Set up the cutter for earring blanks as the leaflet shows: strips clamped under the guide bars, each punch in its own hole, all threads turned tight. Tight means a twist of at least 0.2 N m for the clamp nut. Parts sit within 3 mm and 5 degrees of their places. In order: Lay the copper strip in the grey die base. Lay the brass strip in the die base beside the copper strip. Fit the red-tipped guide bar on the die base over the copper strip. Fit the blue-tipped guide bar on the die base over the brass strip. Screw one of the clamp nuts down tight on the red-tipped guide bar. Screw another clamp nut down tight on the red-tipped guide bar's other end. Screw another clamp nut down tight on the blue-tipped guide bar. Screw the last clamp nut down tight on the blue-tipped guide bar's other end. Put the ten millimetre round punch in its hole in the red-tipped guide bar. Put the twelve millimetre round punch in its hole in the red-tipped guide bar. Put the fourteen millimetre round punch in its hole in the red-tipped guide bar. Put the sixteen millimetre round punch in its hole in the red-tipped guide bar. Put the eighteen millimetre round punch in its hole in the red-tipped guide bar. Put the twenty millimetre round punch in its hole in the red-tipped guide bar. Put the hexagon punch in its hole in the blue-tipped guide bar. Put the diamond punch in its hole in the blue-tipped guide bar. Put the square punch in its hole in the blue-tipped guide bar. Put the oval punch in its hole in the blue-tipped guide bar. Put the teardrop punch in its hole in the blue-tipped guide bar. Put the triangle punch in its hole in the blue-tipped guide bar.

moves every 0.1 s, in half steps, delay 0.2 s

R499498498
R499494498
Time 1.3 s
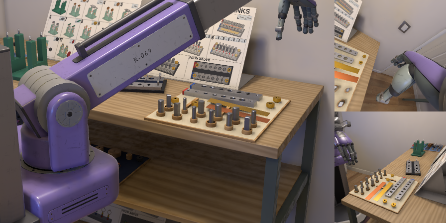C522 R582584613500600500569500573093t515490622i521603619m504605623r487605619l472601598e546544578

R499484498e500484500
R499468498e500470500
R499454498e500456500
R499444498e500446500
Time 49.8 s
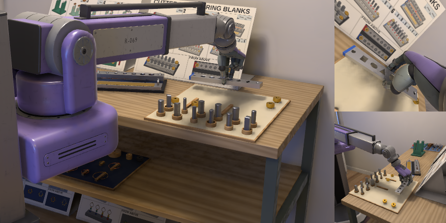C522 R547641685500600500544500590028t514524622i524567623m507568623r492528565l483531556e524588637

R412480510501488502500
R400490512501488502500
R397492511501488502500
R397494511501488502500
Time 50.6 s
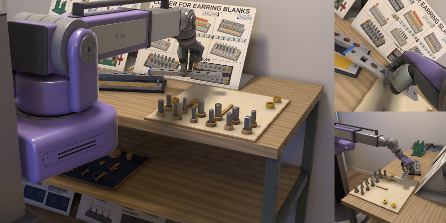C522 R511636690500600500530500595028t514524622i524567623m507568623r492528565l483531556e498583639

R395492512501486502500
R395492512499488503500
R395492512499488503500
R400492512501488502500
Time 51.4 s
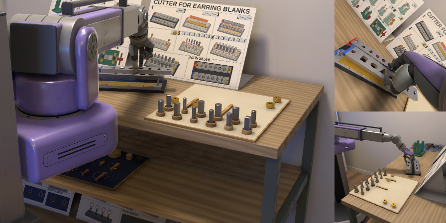C522 R470637696499600500513500599028t514524622i524567623m507568623r492528565l483531556e467583643

R481510501501498502500
R493504498
hold
hold
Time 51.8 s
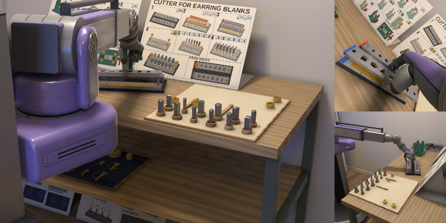C522 R463640698499600500510500599028t515525622i524568623m507568623r492528564l483531556e461586645

hold
R503494497501496502500
R505494496500494504500
R505496496500494504500
R500498496
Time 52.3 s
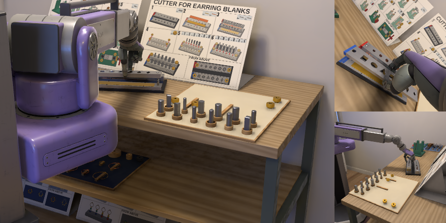C522 R463640698498600500509500600028t515525622i524568623m507568623r492528564l483531556e461586645

R500502496t503531487m499484494
R501502497
R501500497
R499498498
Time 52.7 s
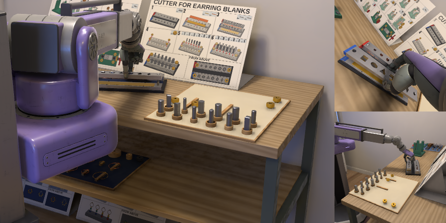C522 R463642697496600499507501600028t515525622i524568623m507568623r492528564l483531556e463588645

R499496498
hold
hold
R500496496
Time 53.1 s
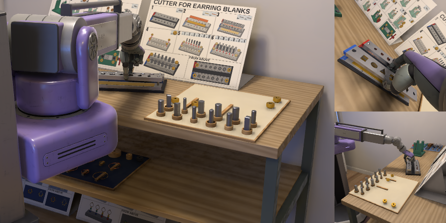C522 R463643697496600499507501600028t515525622i524568623m507568623r492528564l483531556e463589645

R501502497498500501500
R501506497
R501506497
R500506496
R499504496
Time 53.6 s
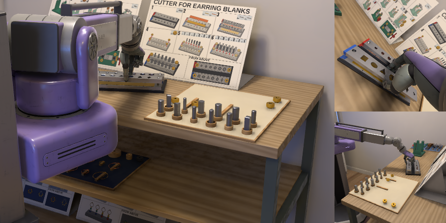C522 R463645697496600498507502600028t515525622i524568623m507568623r492528564l483531556e463590645

R499502498
R501498497
Rt502530487
hold
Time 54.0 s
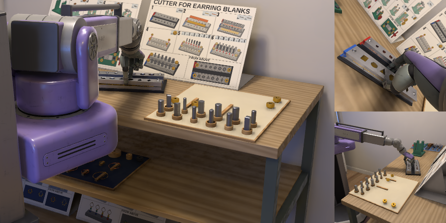C522 R463647697496600498507502600028t515525622i524568623m507568623r492528564l483531556e463592645

hold
R499498498499500498500t501516495i499491498m499492497
Rt500500501i500501500m500501500r500500499
Rt500499500r500500499
Ri500501500r499500500
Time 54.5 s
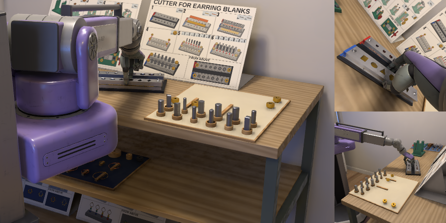C522 R463647697496600498507502600028t515524622i524568623m507568623r492528564l483531556e463592645

Rt500500499i500501500m500501500r499500500
Ri500501500m500501500r500500499
Rt500496500i500505500m500505500r500500501l500500501
Rt500494500i499507500m500507500r500501505l500501505
Rt500495500r500501506l500500505
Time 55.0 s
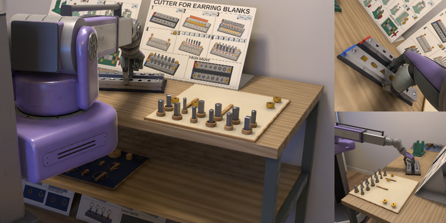C522 R463647697497600498507502600033t515522622i525571623m507570624r492528564l483531556e463592645

Rt500499500r499503507l500501509
Rm499501499r499502507l500500505
Rr499501507l500500506
Rt500501500i500499500l500500505
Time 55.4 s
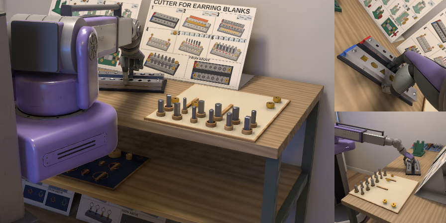C522 R463647697497600498507502600045t515517622i524577623m507577624r492530572l482531564e463592646

hold
Rr500501501l500501502
Rl500501502
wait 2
R501494497l500501501
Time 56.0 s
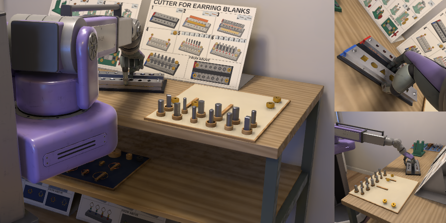C522 R463647697497600498507502600043t515518622i524576623m506577623r491532578l482532570e463592646

R501488497
R501480497
R501472497
R505468496
R514468492
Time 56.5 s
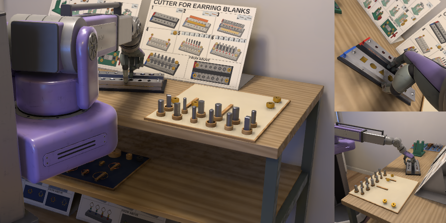C522 R463645697497600498507502600043t515518622i524576623m506577623r491532579l482532570e463591645

R539478483500498500500
R565490473
R599498463500496500500
R622500454502496499500
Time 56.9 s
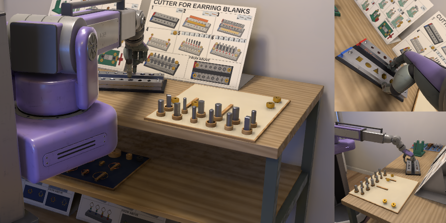C522 R468640695497600498506502600043t515518622i524576623m506577623r491532579l482532570e466586644

R637500448502496499500
R641498444499496498500
R642498446499496498500
R644498446499496498500
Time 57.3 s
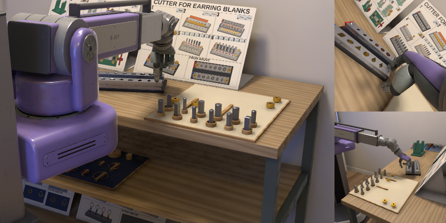C522 R493640686497600499503501600043t515518622i524576623m506577623r491532579l482532570e485586636

R646498445501494497500
R645498443
R643498444501496497500
R644498446499496498500
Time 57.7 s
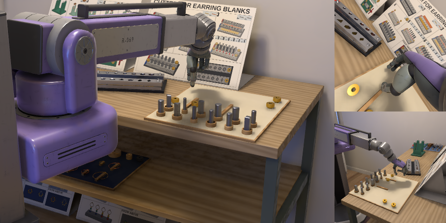C522 R522640675498600499499501600043t515518622i524576623m506577623r491532579l482532570e510586628

R642498446499496498500
R640498447499496498500
R638498446501496497500
R632498448502496499500
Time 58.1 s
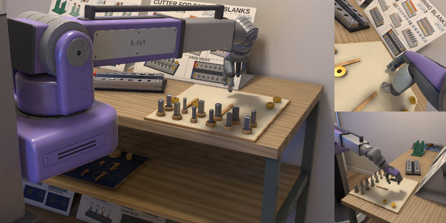C522 R551640665499600499496501600043t515518622i524576623m506577623r491532579l482532570e536587620

R612502456501496497500
R583506466
R550514479499498498500
R525518488
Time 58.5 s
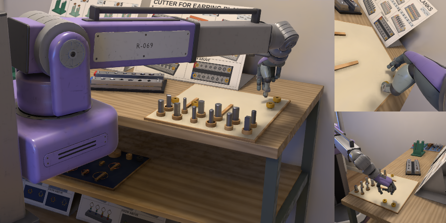C522 R576641655499600500493500600043t515518622i524576623m506577623r491532579l482532570e561587612

R509512495
hold
hold
hold
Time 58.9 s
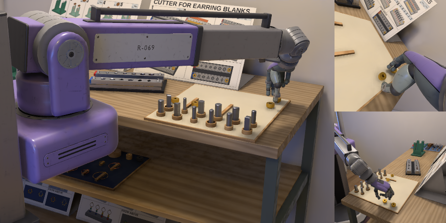C522 R581644653500600500493500600043t515518622i524576623m506577623r491532579l482532570e568590610

hold
R496504501t500503500i500498499m500497500
R495510504t500505499i500495499m500498500r500499499
R495518504t500501500i500498500m500499500
R496522501t500501500m500499500
R498522501t501507499i500497500m500496500r500499497l501500499
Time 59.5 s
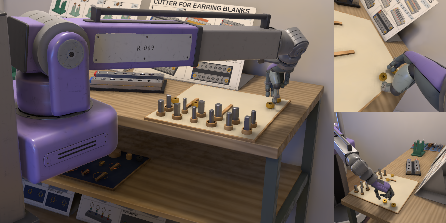C522 R581645654500600500493500600039t515521622i524574623m506575623r491532579l482532570e567591611

R499520498t500500501i500501500m500499500r500500499l501500501
R499514498t500498500i500501500
R499508498l500500501
R499502498
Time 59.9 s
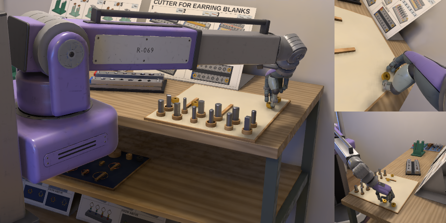C522 R581650654500600500493500600033t515524622i524572623m506573623r491531577l482532570e567595612

hold
hold
Rt500504500i500495500m500497500
Rt500505500i500494500m500496500
Ri500494500m500496500
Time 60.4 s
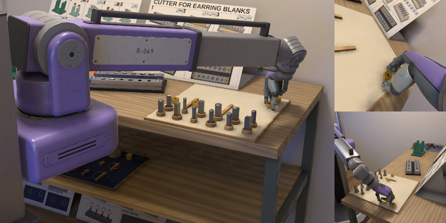C522 R581651654500600500493500600037t515521622i524574623m506574623r491531578l482532570e567597612

Rt500504500i500494500m500496500
Rt500504500i500494499m500496500
Rt500504500i500493499m500496500
Rt500499500m500496500
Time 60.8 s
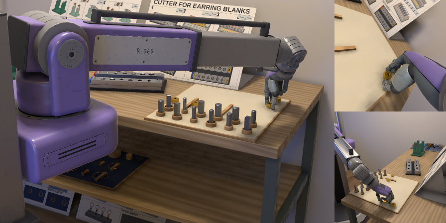C522 R581651654500600500493500600026t515526622i524566623m506569623r491531578l482532570e567597612

Ri500501500m500496500
Rm500496500
Rm500496500
Rm500496500
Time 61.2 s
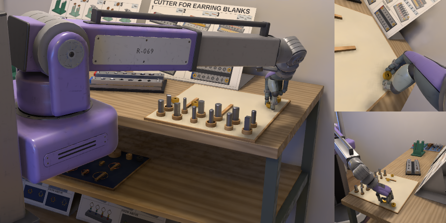C522 R581651655500600500493500600023t515525622i524564623m506564623r491531578l482532570e567597612

Ri500501500m500496500
Rm501495500
Rt500504499i500499500m500499499
Rt501510498i499497499m500498498r500499497l501500498
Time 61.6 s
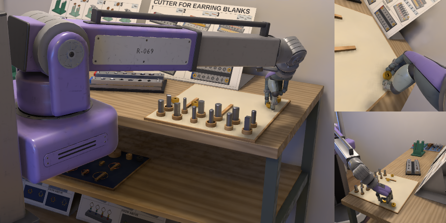C522 R581651654500600500493500600022t515525622i524565623m506560623r491531578l482532570e567597612

Ri499496499r500499496l502499496
Rt500509498m500496498r500499496
Rt500509498i500495499m500494498r500499496l502500496
R499496498r500499496l502500496
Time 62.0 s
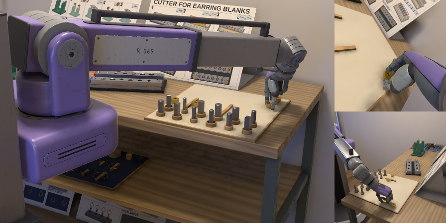C522 R581651654500600500493500600019t516528622i523564622m506560622r491531576l482531567e567597612

R499494498r500499496l501500496
R499486498t500510497r500499496l501499496
R499478498r500499496l500499496
R499472498r500499496
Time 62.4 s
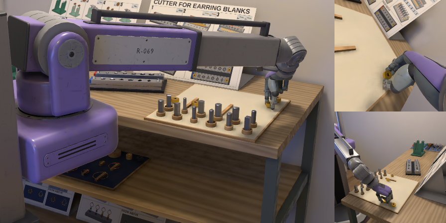C522 R581651654500600500493500600019t515527622i524563622m507559623r492529572l483531562e567596612

R499468498r500499496l500500498
R499468498r500500496
R499474498
R499482498t501509497r500500497l501501499
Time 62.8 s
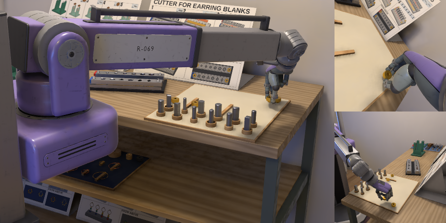C522 R581645654500600500493500600018t515528622i524564622m507559623r492528567l483530558e567592612

hold
hold
hold
R495490498500496500500
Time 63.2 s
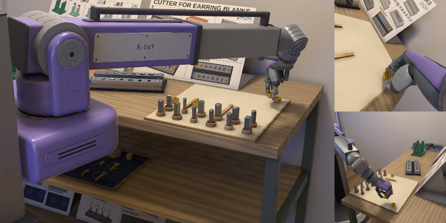C522 R581643655500600500493500600018t515528621i524564622m507559623r492528565l484531556e567589612

R487480501500492500500
R468468506500478500500
R449462511500464500500
R427470517500450500500
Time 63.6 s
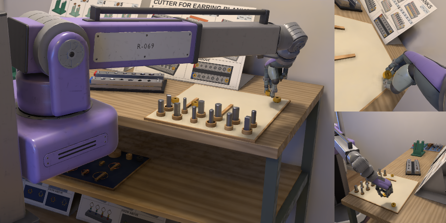C522 R579641655500600500489500599018t515528621i524564622m507559623r492528565l484531556e566588612

R412486521501440502500t501511497i499495499m499494497r500501498l500500501
R403496522501434502500t501513497i499494499m499493497
R405498521501434502500t502514496i499493499m499492497r500501498
R415498517500442500500m500493497
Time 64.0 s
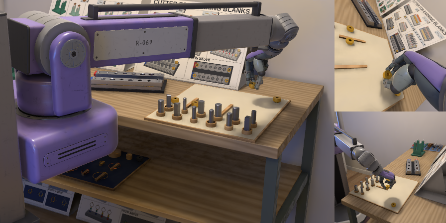C522 R564636659500600500454500589018t515528621i524564622m506559622r492529565l483531556e562584618

R431498515500452500500t501513496i498492498
R456498508499468503500
R478498504499484503500
R491498499
